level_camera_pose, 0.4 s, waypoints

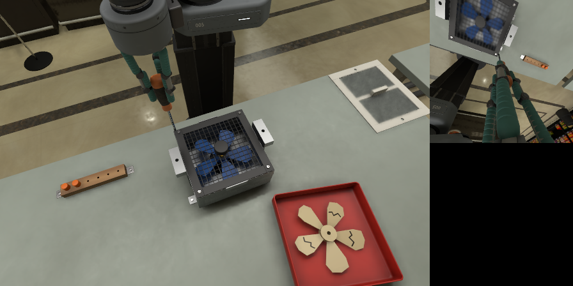R -132 403 367, 0 100 0, -9 0 -100, 31. Base. Camera 687, -4 86 50, 100 4 0
R467601342500600500491500400031 B500500500

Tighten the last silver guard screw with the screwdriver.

R468601345500600500570500429021
